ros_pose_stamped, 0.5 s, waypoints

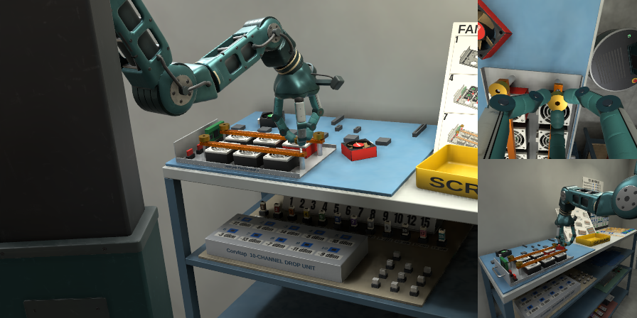R 448 -306 967, 0 0 -100, -62 78 0, 19, tips 0 -18 152, 15 9 152, -15 9 152. Base. Camera -938 -363 1444, 93 13 -35, 10 -99 -11
pose: {position: {x: 0.4475, y: -0.3057, z: 0.9675}, orientation: {x: 0.329, y: -0.944, z: 0.002, w: 0.001}}
gripper: {position: 0.0193}
thumb: {thumb_x: 0.0000, thumb_y: -0.0183, thumb_z: 0.1517}
index: {index_x: 0.0154, index_y: 0.0089, index_z: 0.1521}
middle: {middle_x: -0.0154, middle_y: 0.0089, middle_z: 0.1520}
base: {forward: 0.0000, left: 0.0000, turn_left: 0.000}

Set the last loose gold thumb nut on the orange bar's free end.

pose: {position: {x: 0.4482, y: -0.3053, z: 0.9661}, orientation: {x: 0.333, y: -0.943, z: -0.001, w: -0.001}}
gripper: {position: 0.0043}
thumb: {thumb_x: 0.0000, thumb_y: -0.0083, thumb_z: 0.1477}
index: {index_x: 0.0014, index_y: -0.0001, index_z: 0.1441}
middle: {middle_x: -0.0024, middle_y: 0.0019, middle_z: 0.1450}
